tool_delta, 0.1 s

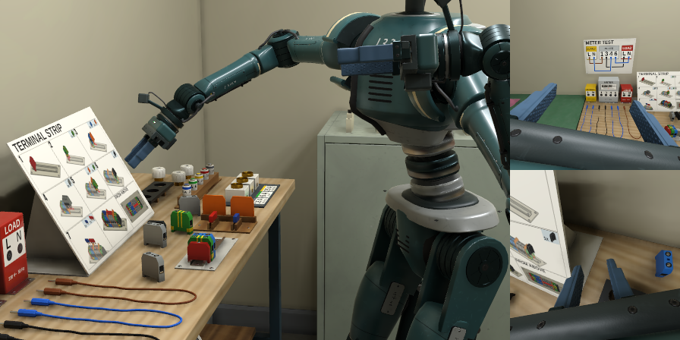R -310 478 2037, -69 69 -23, -32 0 95, 36. L 128 144 1195, -99 7 13, 14 26 96, 110. Base. Camera 602, 0 24 97, 100 2 0

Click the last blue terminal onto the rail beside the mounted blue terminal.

R502555510488501511500 L500500500 B500500500
